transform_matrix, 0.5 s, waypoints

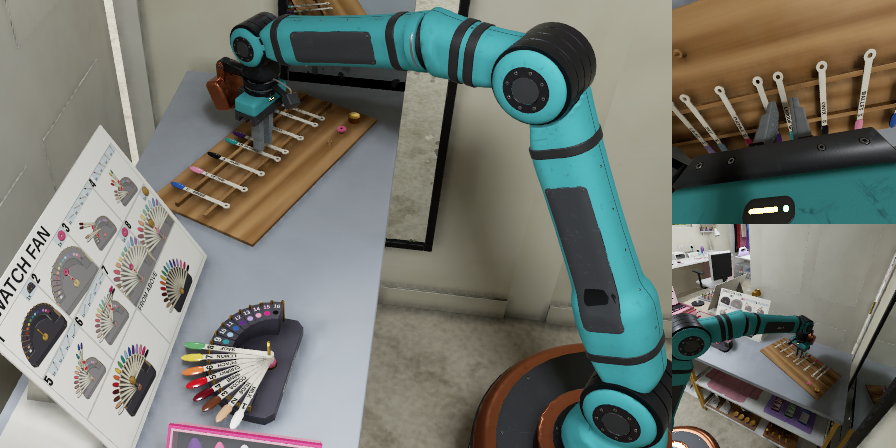R 657 -558 811, 0 0 -100, 60 80 0, 18. Camera 697 738 1729, -11 -74 -66, -99 12 3
matrix: -0.798 0.603 0.000 0.657 0.603 0.798 0.000 -0.558 0.000 0.000 -1.000 0.811; gripper: 0.018

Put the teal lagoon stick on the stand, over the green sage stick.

matrix: -0.798 0.603 -0.001 0.652 0.603 0.798 0.000 -0.554 0.001 0.000 -1.000 0.789; gripper: 0.000
